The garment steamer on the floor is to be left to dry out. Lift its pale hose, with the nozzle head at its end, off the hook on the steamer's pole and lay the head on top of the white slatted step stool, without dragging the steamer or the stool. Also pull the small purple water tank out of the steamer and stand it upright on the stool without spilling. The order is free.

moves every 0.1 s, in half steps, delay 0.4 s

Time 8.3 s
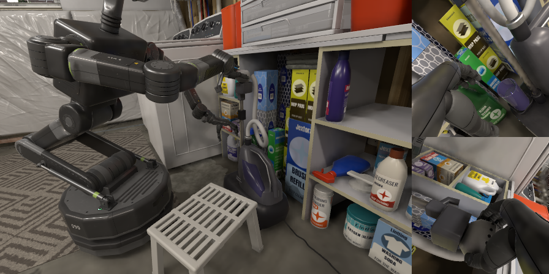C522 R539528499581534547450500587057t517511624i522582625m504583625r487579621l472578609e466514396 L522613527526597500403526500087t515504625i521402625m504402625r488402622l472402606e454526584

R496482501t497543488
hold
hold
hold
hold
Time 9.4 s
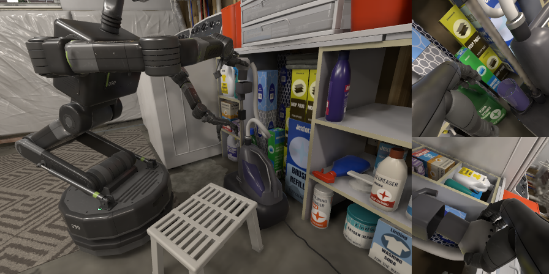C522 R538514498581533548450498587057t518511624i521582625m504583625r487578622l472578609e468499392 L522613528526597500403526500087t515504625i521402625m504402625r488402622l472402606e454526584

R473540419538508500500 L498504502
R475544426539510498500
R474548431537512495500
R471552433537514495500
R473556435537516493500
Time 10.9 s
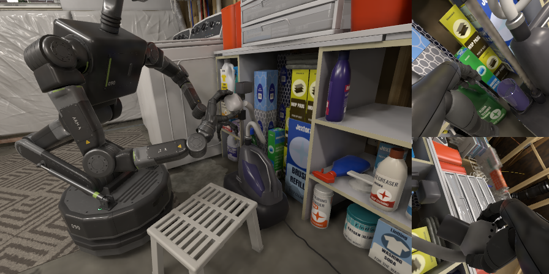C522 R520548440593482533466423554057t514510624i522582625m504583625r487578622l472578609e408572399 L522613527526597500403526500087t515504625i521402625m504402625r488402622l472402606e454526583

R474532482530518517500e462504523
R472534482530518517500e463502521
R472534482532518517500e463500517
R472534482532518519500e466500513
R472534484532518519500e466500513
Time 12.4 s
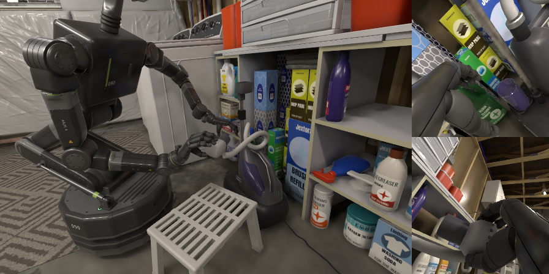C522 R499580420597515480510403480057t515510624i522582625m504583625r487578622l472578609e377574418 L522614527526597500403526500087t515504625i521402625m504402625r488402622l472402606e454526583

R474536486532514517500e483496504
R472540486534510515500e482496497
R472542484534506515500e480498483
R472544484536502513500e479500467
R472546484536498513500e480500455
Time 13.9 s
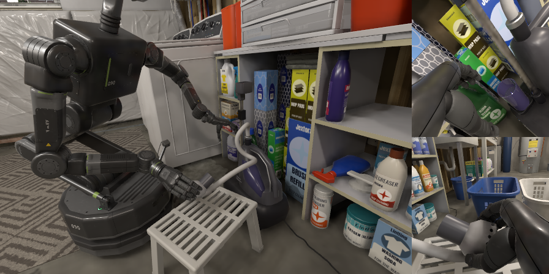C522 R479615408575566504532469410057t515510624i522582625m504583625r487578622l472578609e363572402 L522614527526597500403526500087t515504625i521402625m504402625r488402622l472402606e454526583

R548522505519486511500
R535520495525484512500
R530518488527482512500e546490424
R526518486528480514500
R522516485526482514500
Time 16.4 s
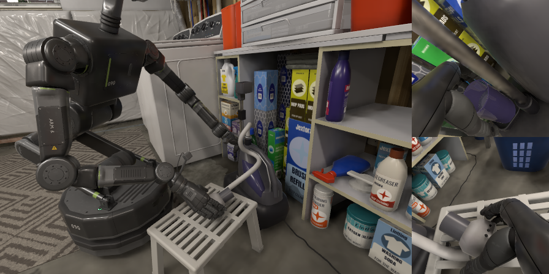C522 R495631410554567551552520417096t515489623i521604625m504605626r488601622l472601604e385571381 L543645520513599505401514500085t515503624i521403625m504403625r488402622l472402605e463552557

Lt500494500i500505500m500505500r500505500l500501501
Lm500505500r500505500
Lt500495500i500504500m500505500r500505500l500503501
Lt500495500i500505500m500505500r500505500l500505502
Lt500495500i500505500m500505500r500505500l500505502
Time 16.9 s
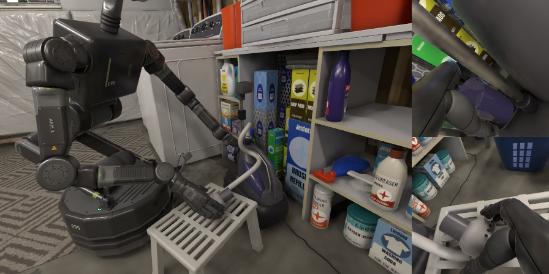C522 R495631410554567551552520417096t515488623i521604625m504606626r488607622l472603603e385571381 L543648520514599505401514500084t515503624i521404625m504404625r488403622l472402605e463554555

Lt500495500i500505500m500499500r500505500l500506501
Lt500495500i500505500m500498500r500505500l500504500
Lt500495500i500505500r500505500l500503500
Lt500496500i500499500r500505500l499499499
Lt500496500i500502500m500502500r500501500l499499498
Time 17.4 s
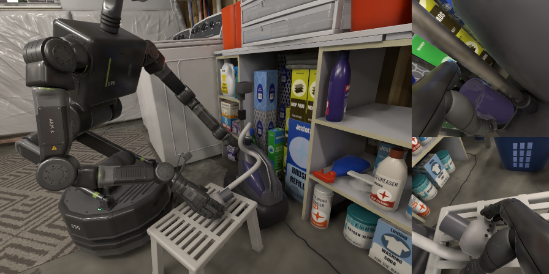C522 R495631410554567551552520417096t515488623i521604625m504606626r488607622l472603603e385571381 L543648520514599505401514500067t515494624i521412625m504411625r488412622l473410609e463554555

Lt501485499i500508500m500505500
Lt501474496i500514499m500507499r500502500
Lt501472494i499516498m500507499r500504500
Lt501472494i499519498m500509499r500505500l500501500
Ll500502500
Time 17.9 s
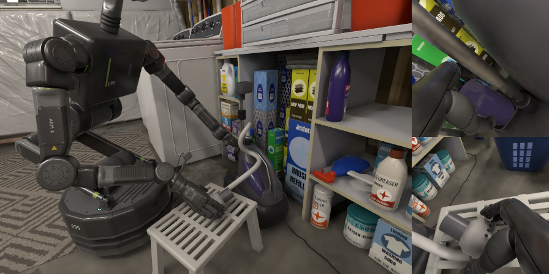C522 R495631410554567551552520417096t515488623i521604625m504606626r488607622l472603603e385571381 L543648520514599505401514500062t515489624i521414625m504410625r488418622l473417611e463554555

L500500500t501472494
L500488500r501505499
L500472502
L500460502
L498456500
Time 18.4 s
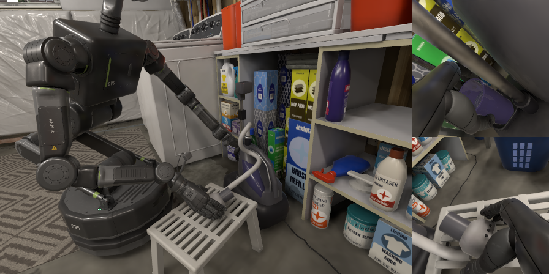C522 R495631410554567551552520417096t515488623i521604625m504606626r488607622l472603603e385571381 L543648520514599505401514500057t516486624i521416625m504413625r487418622l473417609e463554555

L498454500e515472522
L498454502
L500470502
L498488502
hold
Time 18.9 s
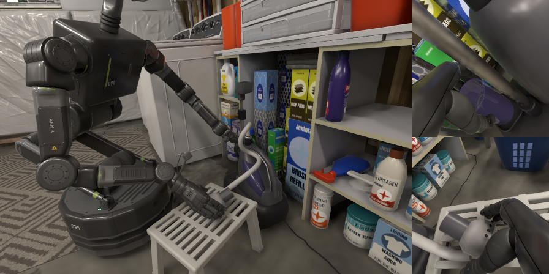C522 R496630410554567551552520417096t515488623i521604625m504606626r488607622l472603603e385571381 L543641520514599505401514500057t516486625i521416625m504414625r488419621l473418609e463550560

hold
L500502500
hold
hold
Lt499471494
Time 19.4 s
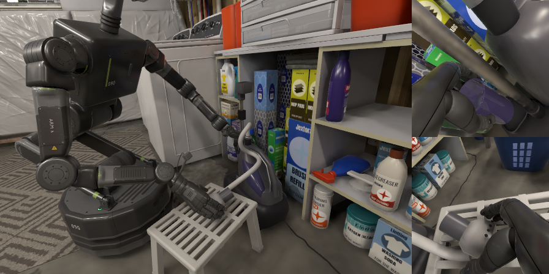C522 R495631410554567551552520417096t515488623i521604625m504606626r488607622l472603603e385571381 L543634520514599505401514500057t516486625i521416625m504414625r488419621l473418609e464546564

hold
hold
hold
hold
hold
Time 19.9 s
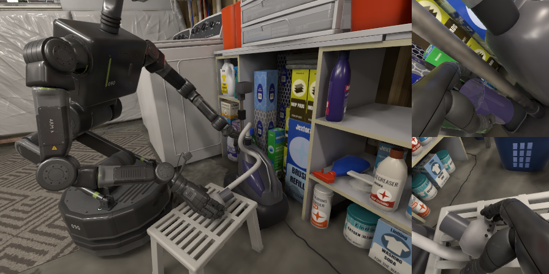C522 R495631410554567551552520417096t515488623i521604625m504606626r488607622l472603603e385571381 L543635520514599505401514500057t516486625i521416625m504414625r488419621l473418609e464546564

hold
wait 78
Lt500471493m502507499r500504500
hold
hold
hold
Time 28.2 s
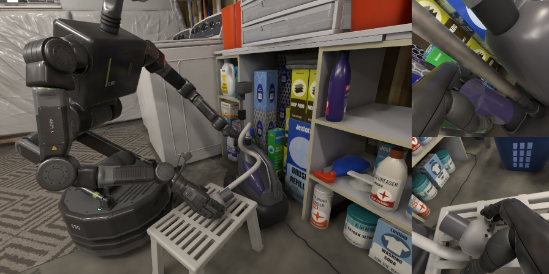C522 R495631410554567551552520417096t515488623i521604625m504606626r488607622l472603603e385571381 L543635520514599505401514500057t515486625i521416625m504414625r488419621l473418609e464546564

hold
R498498500 L495498503
R492488497 L476484509
R487474490 L454470513
R482462485 L431456518
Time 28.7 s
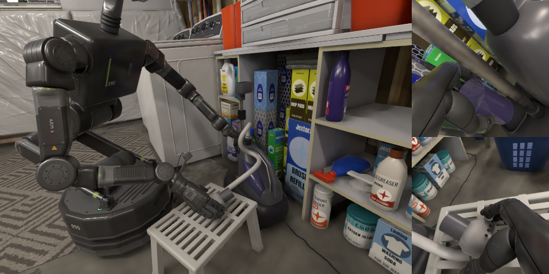C522 R495631410554567551552520417096t515488623i521604625m504606626r488607622l472603603e385571381 L543635520514599505401514500057t515486624i521416625m505413625r487419622l473418609e464546564

R478454483e489478450 L418450518
R477448480500498500500e509456412 L419454512
R477446476e540430377 L427462501
R476448470e565400358 L430466494
R470446453498500500500e566380364 L422468478500504500500
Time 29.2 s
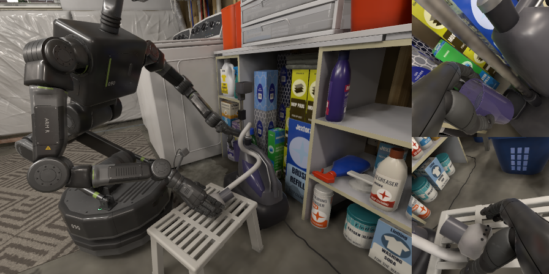C522 R493625407554567550552520417096t515488623i521604625m504606626r488607622l472603603e382569378 L533627522514599505401514500057t515486624i521416625m505413625r487419622l473418609e460541571

R465438432494500497500e543372383 L410468463500510500500
R463440420494498497500e505388412 L409476442500514502500e494508497
R464444416494498499500e475404434 L415482429500516502500t502471494m500508500r501505500e496530485
R466448416492498499500e459416449 L425490418500516500500e492550473
R468446416492496497500 L428494415500516500500e487564464
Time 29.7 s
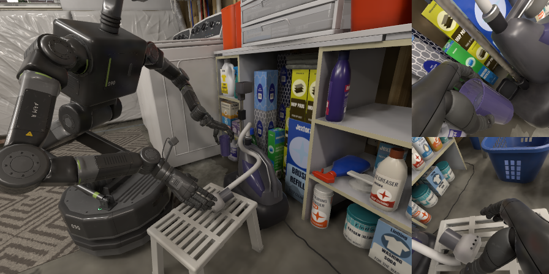C522 R487610399555567550553518417096t515488623i521604625m504606626r488607622l472603603e391551350 L513617520514599505401514502057t515486624i521416625m505413625r487419622l473418609e454531581

R468444416493496495500 L430494411500516500500e486570456
R466446416493498495500 L430496411500516500500e485572449
R466446416492498497500 L430496411498516500500e484572443
R468446416492498497500 L430496411498514500500e481572437
R468446416492498497500 L430494411500514500500e480570430
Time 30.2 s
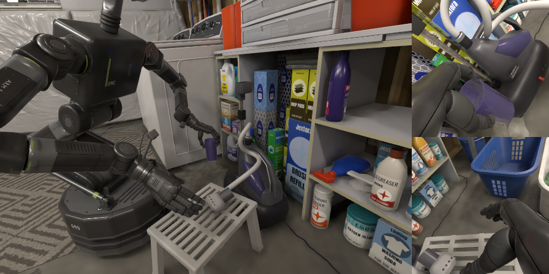C522 R478596377555569547555512417096t515488623i521604625m504606626r488607622l472603603e385526333 L493613500515599503402514515057t515487624i521416625m505414626r488419622l473418609e451538578

R468446416492498497500 L432494409500516500500e481568422
R467448420492498497500 L437496408500516502500e482566416
R471452425494498497500 L444496403498516502500e485564409
R475458438494500497500 L452494398498516500500e488558401
R479468450496500497500 L461496395500516500500e493550394
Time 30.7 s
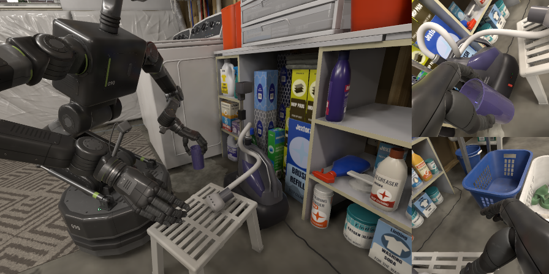C522 R470582355557570543556505418096t515488623i521604625m504606626r488607622l472603603e369506330 L475612477515599501405514528057t516487624i521416625m505414626r488419622l473418609e445554565

R488482474 L469494392500516500500e498544389
R495494491 L478494392498514500500e502536387
L488494391498514500500e509528386
R500498502498500500500 L498492389498514500500e513518385
R499500504 L504494387500516500500e517508385
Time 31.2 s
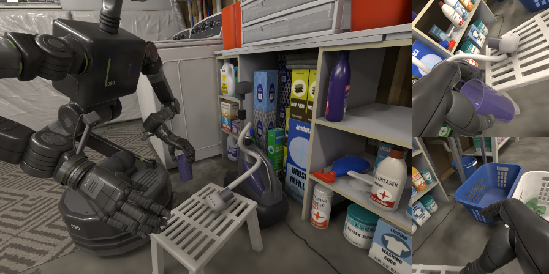C522 R464571338558571541557500418096t515488623i521604625m504606626r488607622l472603603e359492332 L463610450515599499410514541057t516487624i521416625m505414626r488419622l473418609e441568545

L510494388500514500500e519500386
L516494391498514500500e521494388
L516494391498514500500e524486392
L515498399498514500500e546472396
L513502409498512500500e565460400
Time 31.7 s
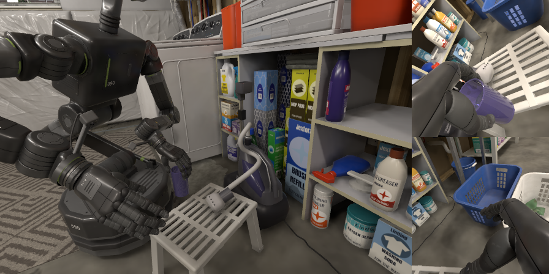C522 R464571337558571540557500418096t515488623i521604625m504606626r488607622l472603603e358491332 L462609421515599498416514553057t516487624i521416625m505414626r488419622l473418609e443574519

L512518431498508500500e563458418
L509534451498506502500e548462434
L506540473e531470452
L504536488e511482467
L501532496e495494477
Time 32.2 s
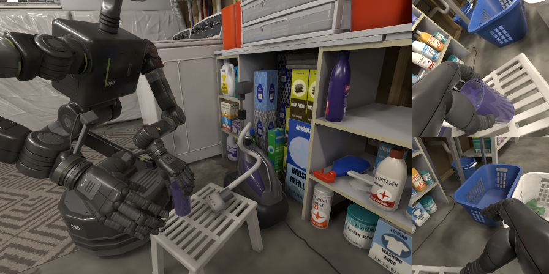C522 R464571337558571540557500418096t515488623i521604625m504606626r488607622l472603603e358491332 L466609395515599496423514562057t516487624i521416625m505414626r488419622l473418609e452569495

L500528500e490498482
L499518504
hold
Lm499507499r501505499
hold
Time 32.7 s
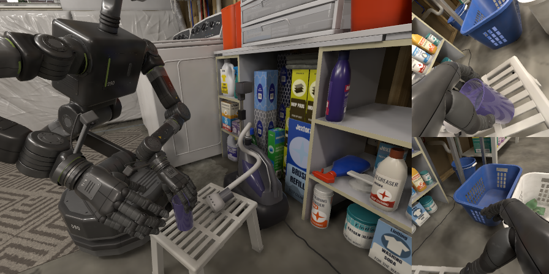C522 R464571337558571540557500418096t515488623i521604625m504606626r488607622l472603603e358491332 L467618389514599495424514563057t516487624i521416625m505414626r488419622l473418609e459564486

L498500502500500498500
hold
hold
hold
hold
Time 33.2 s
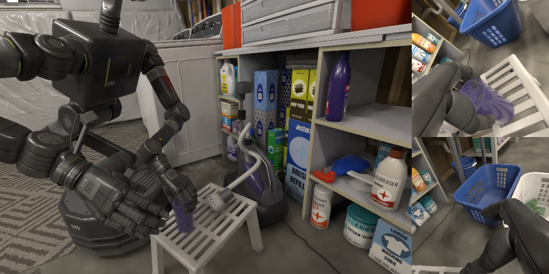C522 R464571337558571540557500418096t515488623i521604625m504606626r488607622l472603603e358491332 L467620389514599495424514563057t516487624i521416625m504414626r488419622l473418609e459564487

R500498502 L500498502
hold
hold
hold
hold
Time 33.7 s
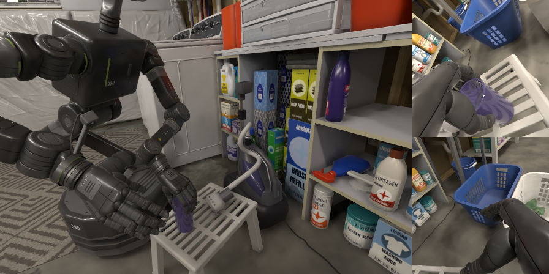C522 R464571337558571540557500418096t515488623i521604625m504606626r488607622l472603603e358491332 L467620389514599495424514563057t516487624i521416625m504414626r488419622l473418609e458564486

hold
hold
hold
hold
Lt499471494m501507499
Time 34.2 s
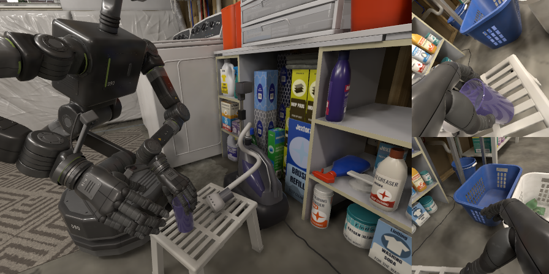C522 R464571337558571540557500418096t515488623i521604625m504606626r488607622l472603603e358491332 L467620389514599495424514563057t516487624i521416625m504414626r488419622l473418609e458564486

hold
hold
hold
hold
hold
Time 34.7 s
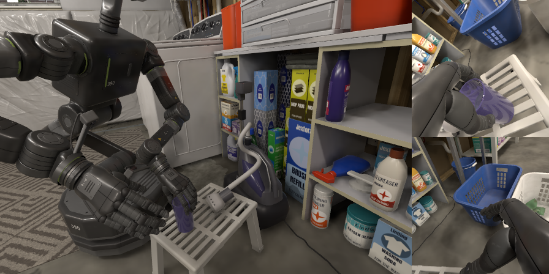C522 R464571337558571540557500418096t515488623i521604625m504606626r488607622l472603603e358491332 L467620389514599495424514563057t516487624i521417625m504414626r488419622l473418609e458564486

hold
hold
hold
hold
hold
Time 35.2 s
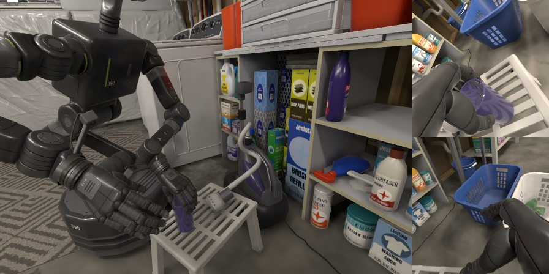C522 R464571337558571540557500418096t515488623i521604625m504606626r488607622l472603603e358491332 L467620389514599495424514563057t515487624i521417625m504414626r488419622l473418609e458564486

hold
hold
hold
hold
Lt501470494
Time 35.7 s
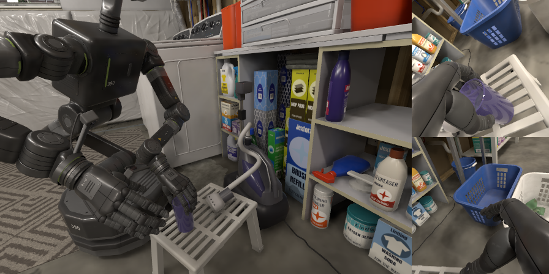C522 R464571337558571540557500418096t515488623i521604625m504606626r488607622l472603603e358491332 L467620389514599495424514563057t515487624i521417625m504414626r488419622l473418609e458564486

hold
hold
hold
hold
hold
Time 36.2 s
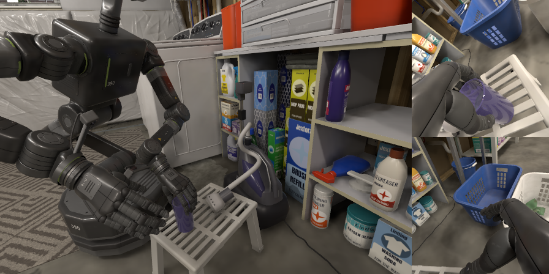C522 R464571337558571540557500418096t515488623i521604625m504606626r488607622l472603603e358491332 L467620389514599495424514563057t515487624i521417625m504414626r488419622l473418609e458564486

L500500500t501477496i499513499m500505499r501503500
Lt500492500i500504500m500502500r500501500
Lt500501500i500499500m500499500r500499500
Lt500501500i500499500m500499500r500499500l500498500
Lt500501500i500498500m500498500r500498500l500497500
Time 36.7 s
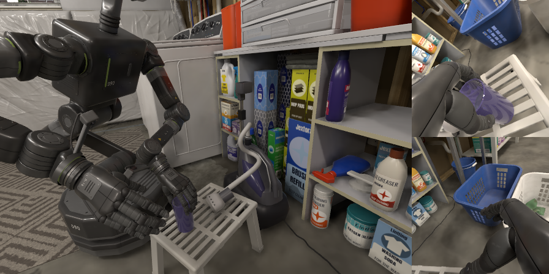C522 R464571337558571540557500418096t515488623i521604625m504606626r488607622l472603603e358491332 L467620389514599495424514563057t515487624i521417625m504414626r488419622l473418609e458564486

Lt500501500i500498500m500497500r500497500l500497500
Lt500506500i500494500m500495500r500493500l500494500
Lt500512500i500490500m500490500r500489500l500489498
Lt500513500i500489500m500489500r500488500l500489497
Li500495500m500494500
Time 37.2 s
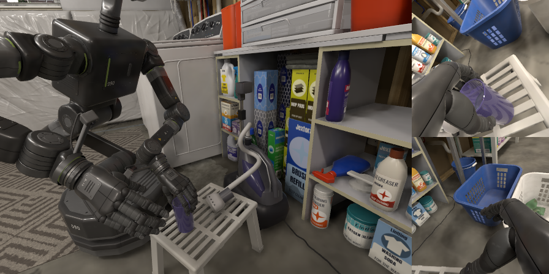C522 R464571337558571540557500418096t515488623i521604625m504606626r488607622l472603603e358491332 L467620389514599495424514563061t515490625i521415626m504412626r488418622l473416609e458564486

L499496504i500498500r500495500l500497498
L499476504m500502500
L499452506
L497430510
L495416518e536480491
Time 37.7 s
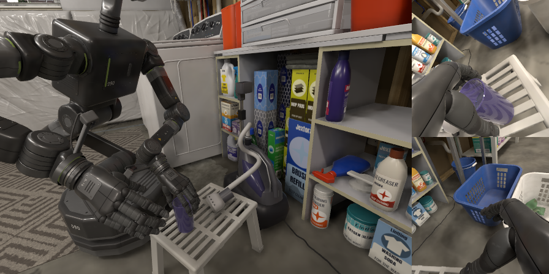C522 R464571337558571540557500418096t515488623i521604625m504606626r488607622l472603603e358491332 L467620389514599495424514563088t515504625i521402626m504400626r488403622l472403606e458564486

L492410525e550470491
L491414533e541474494
L489424537e524484500
L488434539e514492500
L491448533502500500500e500500500
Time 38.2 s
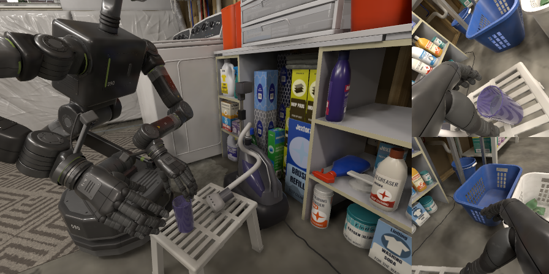C522 R464571337558571540557500418096t515488623i521604625m504606626r488607622l472603603e358491332 L467606391514599494424515563088t515504625i521402626m504402626r488401622l473405607e462563488

L492460527e494502497
L496478516
hold
hold
hold
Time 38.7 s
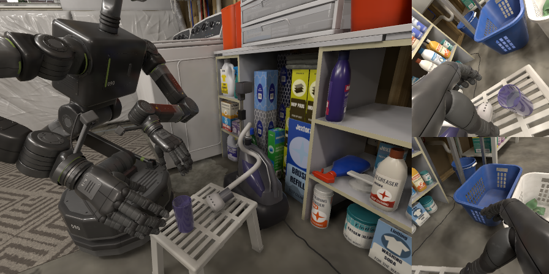C522 R464571337558571540557500418096t515488623i521604625m504606626r488607622l472603603e358491332 L464587400514599495424514563088t515504625i521402626m504402626r488401622l473405607e469560491

hold
hold
hold
hold
hold
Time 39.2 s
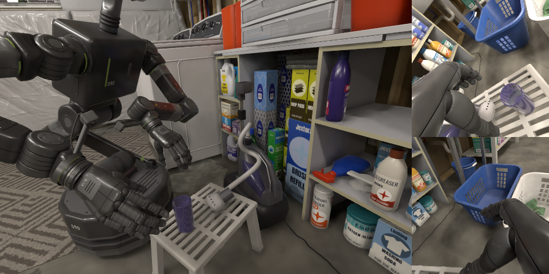C522 R464571337558571540557500418096t515488623i521604625m504606626r488607622l472603603e358491332 L464585401514599495424514563088t515504625i521402626m504402626r488401622l473405607e469560492

hold
hold
hold
hold
hold
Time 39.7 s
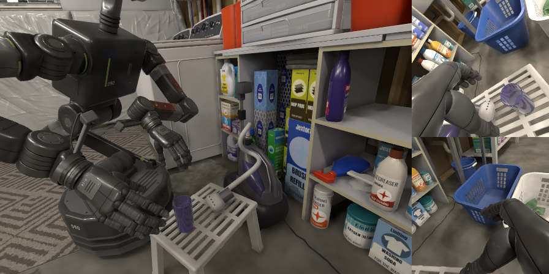C522 R464571337558571540557500418096t515488623i521604625m504606626r488607622l472603603e358491332 L464585401514599495424514563088t515504625i521402626m504402626r488401622l473405607e469560492

hold
hold
hold
hold
hold
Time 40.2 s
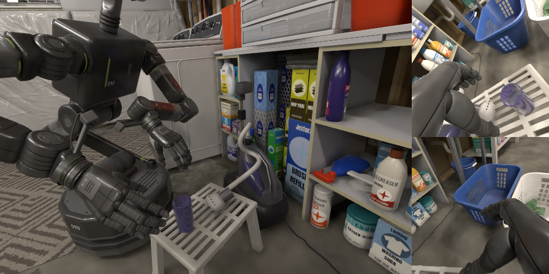C522 R464571337558571540557500418096t515488623i521604625m504606626r488607622l472603603e358491332 L464585401514599495424514563088t515504625i521402626m504402626r488401622l473405607e469560492

hold
hold
hold
hold
hold
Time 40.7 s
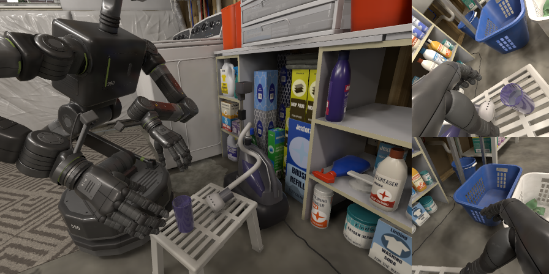C522 R464571337558571540557500418096t515488623i521604625m504606626r488607622l472603603e358491332 L464585401514599495424514563088t515504625i521402626m504402626r488401622l473405607e469560492

hold
hold
hold
hold
hold
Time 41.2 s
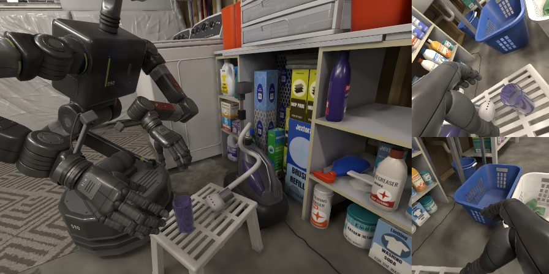C522 R464571337558571540557500418096t515488623i521604625m504606626r488607622l472603603e358491332 L464585401514599495424514563088t515504625i521402626m504402626r488401622l473405607e469560492

done
